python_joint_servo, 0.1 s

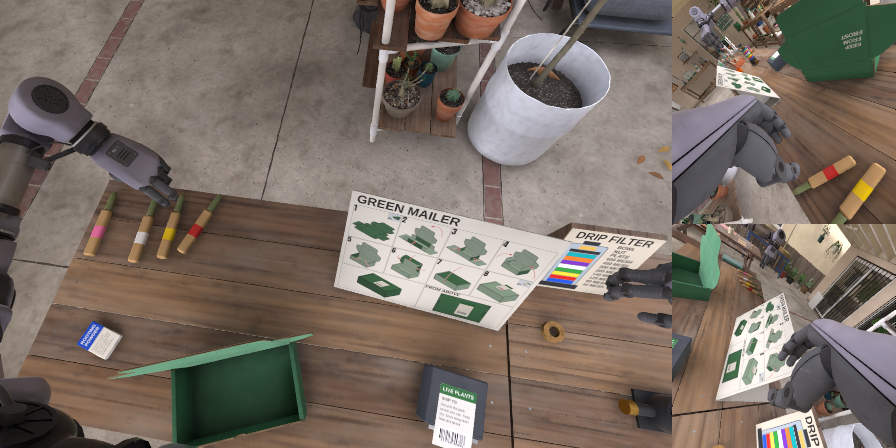R joints 2 74 91 -64 78 109, 407 -399 322, 2 14 -99, 35 93 14, 43, tips 15 18 124, 23 76 125, 5 76 125, -11 40 66, -27 38 59. L joints 11 60 73 -87 106 73, 378 472 222, 0 0 -100, 15 99 0, 39, tips 15 -19 124, 23 -74 125, 5 -74 125, -11 -40 66, -27 -37 60. Torso joints 684. Base. Camera 213 17 811, 34 11 -93, 31 -95 0
right.servo_j([0.042, 1.285, 1.596, -1.110, 1.362, 1.906])
right.gripper.move(0.043)
right.move_thumb(0.015, 0.018, 0.124)
right.move_index(0.023, 0.076, 0.125)
right.move_middle(0.005, 0.076, 0.125)
right.move_ring(-0.011, 0.040, 0.066)
right.move_little(-0.027, 0.038, 0.059)
left.servo_j([0.200, 1.042, 1.277, -1.518, 1.845, 1.272])
left.gripper.move(0.039)
left.move_thumb(0.015, -0.019, 0.124)
left.move_index(0.023, -0.074, 0.125)
left.move_middle(0.005, -0.074, 0.125)
left.move_ring(-0.011, -0.040, 0.066)
left.move_little(-0.027, -0.037, 0.060)
torso.move(0.684)
base.move(0.000, 0.000, 0.000)

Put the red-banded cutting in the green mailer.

right.move_index(0.023, 0.075, 0.125)
left.servo_j([0.185, 0.957, 1.182, -1.617, 1.801, 1.174])
left.move_thumb(0.015, -0.020, 0.124)
left.move_index(0.023, -0.073, 0.125)
left.move_middle(0.005, -0.073, 0.125)
left.move_ring(-0.011, -0.040, 0.067)
left.move_little(-0.027, -0.037, 0.059)
